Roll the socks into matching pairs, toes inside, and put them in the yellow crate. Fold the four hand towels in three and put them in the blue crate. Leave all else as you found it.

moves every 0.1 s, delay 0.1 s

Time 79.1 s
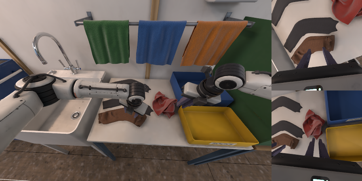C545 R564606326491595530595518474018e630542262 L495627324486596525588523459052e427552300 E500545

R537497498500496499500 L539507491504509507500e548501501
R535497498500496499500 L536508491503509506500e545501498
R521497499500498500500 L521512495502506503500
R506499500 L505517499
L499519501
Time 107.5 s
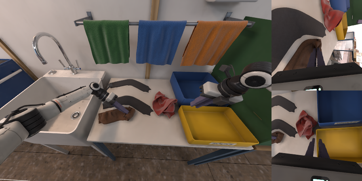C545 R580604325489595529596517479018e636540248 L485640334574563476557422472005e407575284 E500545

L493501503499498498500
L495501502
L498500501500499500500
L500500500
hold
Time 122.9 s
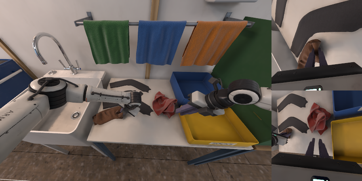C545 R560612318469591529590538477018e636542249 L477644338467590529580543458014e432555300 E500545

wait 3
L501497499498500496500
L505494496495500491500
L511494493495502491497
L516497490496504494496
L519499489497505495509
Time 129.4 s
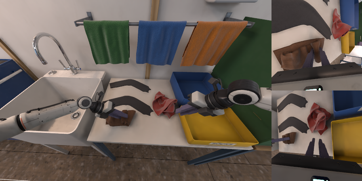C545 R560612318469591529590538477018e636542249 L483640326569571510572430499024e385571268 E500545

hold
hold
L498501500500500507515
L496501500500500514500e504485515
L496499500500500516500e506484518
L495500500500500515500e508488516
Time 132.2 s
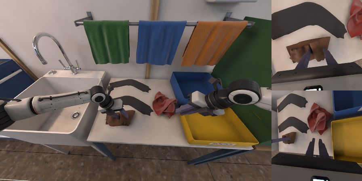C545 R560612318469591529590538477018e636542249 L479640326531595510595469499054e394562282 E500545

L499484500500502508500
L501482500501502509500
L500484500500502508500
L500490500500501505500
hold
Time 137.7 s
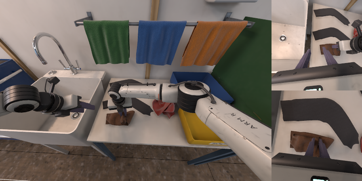C545 R479643332502599511599497512020e546557300 L435609321518588545596474513054e365543242 E500545

R501501500500500500508
R500501500499500500497
hold
R500501500500500500500
R500501500500500500508
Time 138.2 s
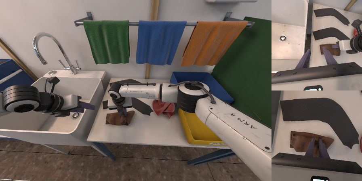C545 R479643332502599511599497512018e546557300 L435609321518588545596474513054e365543242 E500545

R501501500500500500497
hold
hold
hold
R500501500500500500497
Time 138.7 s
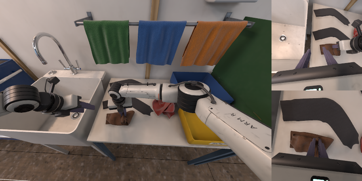C545 R479643332502599511599497512012e546557300 L435609321518588545596474513054e365543242 E500545

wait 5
R501500499
hold
R501501500
hold
R501501500
hold
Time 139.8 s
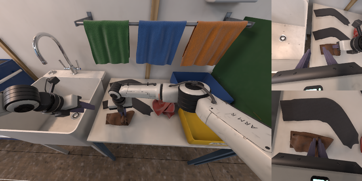C545 R480643332502599511599497512010e547557300 L435609321518588545596474513054e365543242 E500545

hold
hold
hold
R503491500500502501500
R506482500500504502500
R507479500500505502500
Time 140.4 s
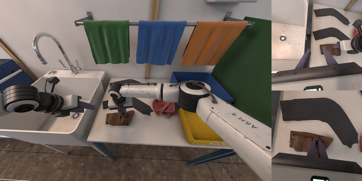C545 R480642332502599511599497510010e548557300 L435609321518588545596474513054e366543242 E500545

R508480499500505502500
R515481498500507504500e525488505
R522482496500509506500
R526483494500509506500
R526484494500509506500
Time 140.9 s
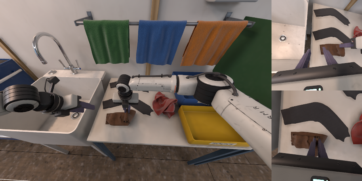C545 R486632332497599512600503500010e562550303 L435609321518588545596474513054e366543242 E500545

R525484494500510506500
R525484494499510505500
R525490495500508504500
R525495495500507503500
R525498495500507503500
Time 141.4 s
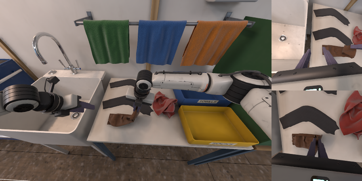C545 R502622328487598514597515481010e583548300 L435609321518588545596474512054e365543242 E500545

R525498495501507503500e528496489
R525498495501507503500
R525497496500506503500
R525498496500506503500
R523498495500506503500
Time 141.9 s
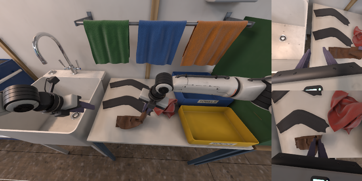C545 R516621326483597518592522468010e599547293 L435609321518588545596474512054e365543242 E500545

R514499497500504502500
hold
hold
hold
R500499500
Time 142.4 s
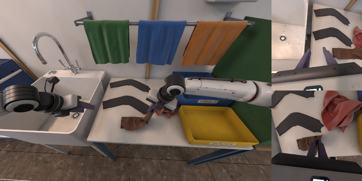C545 R523620324481596519590525463010e606548289 L435609321518588545596474513054e366543242 E500545

hold
hold
hold
hold
L500500501501500500500
L500499503502502501500
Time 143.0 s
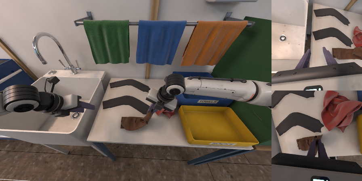C545 R523620324481596519590524463010e606548289 L435609321518588545596474513054e365543242 E500545

L501499506503504503500
L501498510505507504500
L502497512507509506500
L502496515509511507500
L503495518511513509500
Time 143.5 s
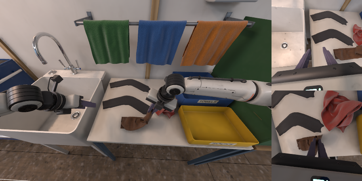C545 R523620324481596519590524463010e606548289 L436608326517584551598481498054e366543244 E500545

L504494520513515511500
L507492522515517512500e503508506
L508489524516518513500e503512505
L510488524517519515500
L513486524519521518500
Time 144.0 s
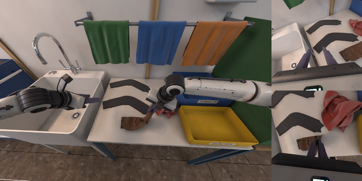C545 R522620324481596519590524463010e606548289 L439604338518572567593509465054e367547247 E500545

L515483524521521520500e504511508
L517481523523522521500e505515506
L519479522524522523500e505515506
L521477520526521525500e506515507
L523476517527521527500e507517506
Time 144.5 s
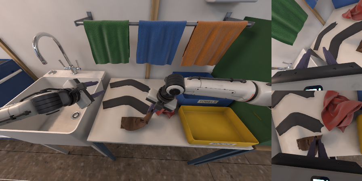C545 R522620324481596519590524463010e606548289 L448593351524549584558562447054e370553252 E500545

L524475513528520529500e507519504
L525474509530518531500e509521504
L526474505532516532500e509521503
L526474502533514533500e509523501
L525475498534512535500e510524499
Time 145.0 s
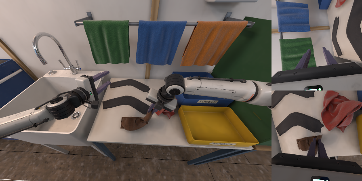C545 R522620324481596519590524463010e606548289 L462579357536516592492599486054e374564254 E500545

L524477494534509536500e510524497
L523479491535506536500e511525495
L522482488536503536500e512525494
L520485485536501537500e512525491
L519489484536498538500e512525489
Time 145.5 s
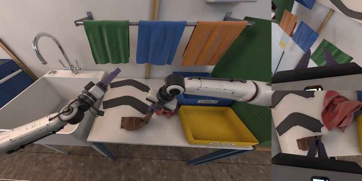C545 R522620324481596519590524463010e606548289 L475568352548486587433558546054e379577253 E500545

L517494484536496538500e513524488
L516498483535494538500e513523486
L514502483535492538500e513522484
L512506484534490538500e513521483
L511511485532489538500e513520482
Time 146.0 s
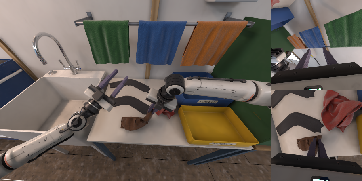C545 R522620324481596519590524463010e606548289 L484567343556470577419463544054e386590246 E500545

L510514487530488538500e513518481
L508518489529488537500e513516480
L507521490528488537500e512514480
L505524491526488536500e512512480
L503525493523488535500e511511480
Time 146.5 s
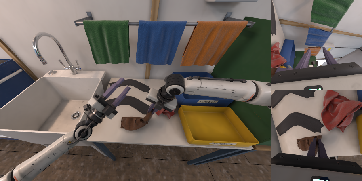C545 R522620324481596519590524463010e606548289 L489576336561471574467406490054e394599235 E500545

L501527494521488535500e511509480
L499528495520489534500e511509480
L498529496518491532500e511507481
L497528497516492530500e511506481
L495527498514492529500e510505482
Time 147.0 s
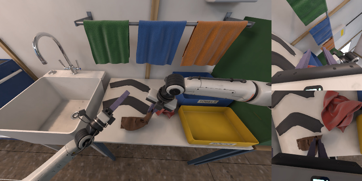C545 R523620324481596519590524463010e606548289 L488592334561482577534418454054e400604224 E500545

L494526498512492527500e508504484
L494524497510494524500e508503485
L494522497509495522500e508503486
L494520498507496519500
R500500500 L494516499506496516500
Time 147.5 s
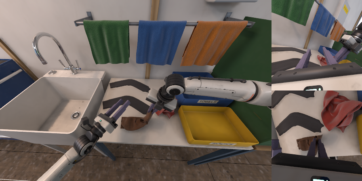C545 R522620324481596519590524463010e606548289 L485606332557494582571454447054e404606215 E500545

L495514499505497514500
L496511498503498511500
L497507499502499507500
L498504500501499503500
hold
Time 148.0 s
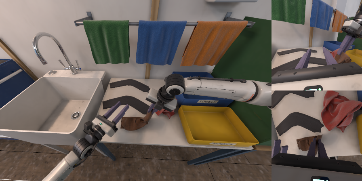C545 R522620324481596519590524463010e606548289 L483611331554500584581474447054e406607211 E500545

L500500500500500500500
hold
hold
R488501506500501500500 L500500500500500500526
R476503511500502500500
R472504513500503500500
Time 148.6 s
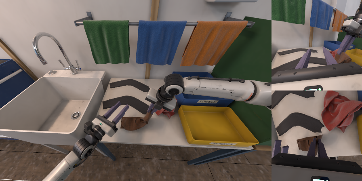C545 R522620325481596519590524463010e604548290 L483612332554500584581475448054e407607211 E500545

R473503513500503500500
R473503512501502500500e473501513
R473503512501502500500e472500512
R477501510
R482500508
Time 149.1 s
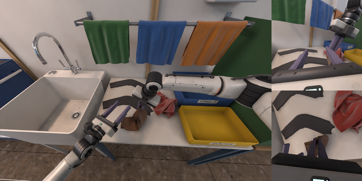C545 R505623332483597520588524459010e588550298 L483612332554500584581475448080e407607211 E500545

R484499507
R484499507
R483499507
R483500508
R484500508
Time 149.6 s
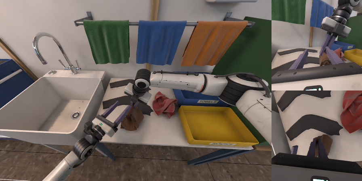C545 R495622336483597520588524459010e578550301 L483612332554500584581475448080e407607211 E500545

R485498506
R491493503
R497487501
R499485500e502489501
R500485500
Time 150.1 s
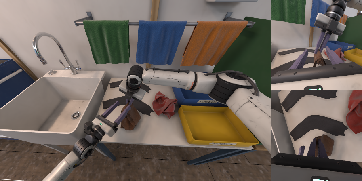C545 R489619339483596520588524459010e572549302 L483612332554500584581475448080e407607211 E500545

R500485500
R499486499
R498491496
R496497494
R497500496
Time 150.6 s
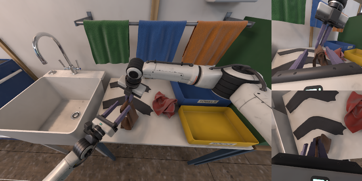C545 R489612338483596520588524459010e572545303 L483612332554500584581475448080e407607211 E500545

hold
hold
hold
hold
hold
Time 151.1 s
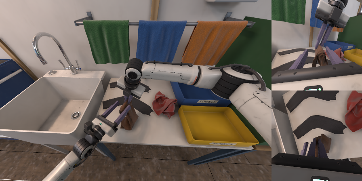C545 R488612337483596520588524459010e572545303 L483612332554500584581475448080e407607211 E500545

hold
hold
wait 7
R499503501498500501500
R497505503497500502500
R497506504497499502500
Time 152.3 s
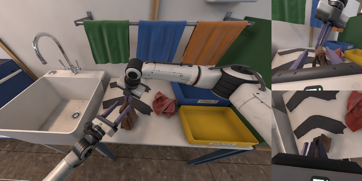C545 R488613337482597519588524458010e572545303 L483612332554500584581475448080e407607211 E500545

R497505503498499501500
R498503501499500501500
hold
hold
hold
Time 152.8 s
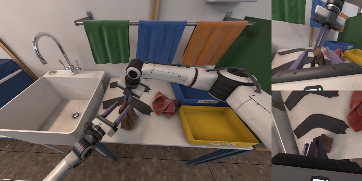C545 R487615338480597516587525458010e571547303 L483612332554500584581475448080e407607211 E500545

hold
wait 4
L500500500494500492500
L500500500489500484500
L500500500488500481500
L500500500487500480500
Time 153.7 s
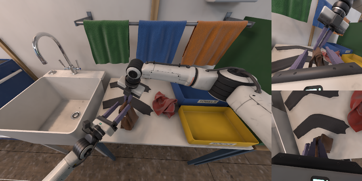C545 R487615338480597516587525458010e571547303 L483612332554500584576456451080e407607211 E500545

L500500500487500481500
L500500500487500481500
L500500499488500481500
L500500500488500481500
L500500500487500481500
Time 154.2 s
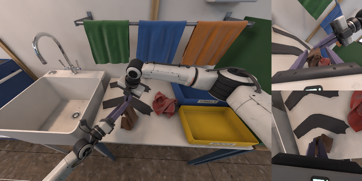C545 R487615338480597516587525458010e571547303 L483612331554500584552421466080e407607211 E500545

L500500500487500481500
L501500500488500481500
L500500500489500482500
L500500500493500489500
hold
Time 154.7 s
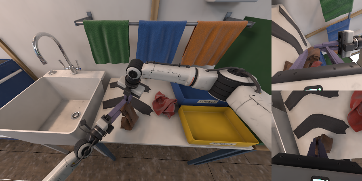C545 R487615338480597516587525458010e571547303 L483612331554500584520403487080e407607211 E500545

hold
hold
hold
hold
hold
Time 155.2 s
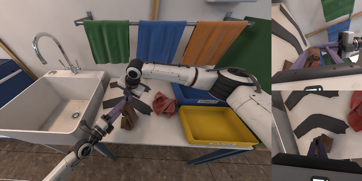C545 R487615338480597516587525458010e571547303 L483612331554500584520403487080e407607211 E500545

hold
L500500500500500500460
L500500500500500500460
L500500500500500500460
L500500500500500500460
L500500500500500500467
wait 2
